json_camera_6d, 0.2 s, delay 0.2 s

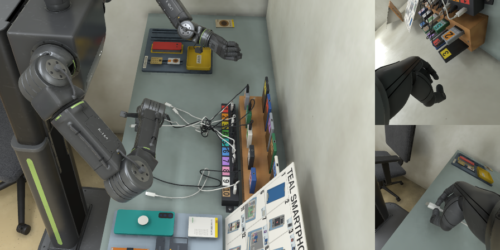R -172 6 1518, -31 67 68, 2 -71 71, 1, tips 14 29 91, 15 48 93, 6 38 52, -9 36 47, -18 35 43. L 188 -253 1548, 98 1 19, -12 -70 70, 6, tips 14 -26 90, 15 -53 92, 5 -37 62, -9 -34 55, -18 -32 50. Base. Camera 1109, 0 -71 -71
{"right": {"position": [-0.172, 0.006, 1.518], "rotation": [-0.950, -0.231, -0.212, 0.015, -0.709, 0.705], "gripper": 0.001, "thumb": [0.014, 0.029, 0.091], "index": [0.015, 0.048, 0.093], "middle": [0.006, 0.038, 0.052], "ring": [-0.009, 0.036, 0.047], "little": [-0.018, 0.035, 0.043]}, "left": {"position": [0.188, -0.253, 1.548], "rotation": [-0.139, 0.712, 0.689, -0.124, -0.703, 0.701], "gripper": 0.006, "thumb": [0.014, -0.026, 0.090], "index": [0.015, -0.053, 0.092], "middle": [0.005, -0.037, 0.062], "ring": [-0.009, -0.034, 0.055], "little": [-0.018, -0.032, 0.050]}, "base": [0.000, 0.000, 0.000]}

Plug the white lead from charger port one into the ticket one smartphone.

{"right": {"position": [-0.154, 0.013, 1.524], "rotation": [-0.950, -0.231, -0.212, 0.015, -0.708, 0.706], "gripper": 0.000, "thumb": [0.017, 0.042, 0.084], "index": [0.018, 0.036, 0.086], "middle": [0.006, 0.038, 0.052], "ring": [-0.009, 0.036, 0.046], "little": [-0.018, 0.034, 0.043]}, "left": {"position": [0.188, -0.253, 1.548], "rotation": [-0.139, 0.712, 0.689, -0.124, -0.702, 0.701], "gripper": 0.006, "thumb": [0.014, -0.026, 0.090], "index": [0.015, -0.053, 0.091], "middle": [0.005, -0.037, 0.062], "ring": [-0.009, -0.034, 0.055], "little": [-0.018, -0.033, 0.049]}, "base": [0.000, 0.000, 0.000]}
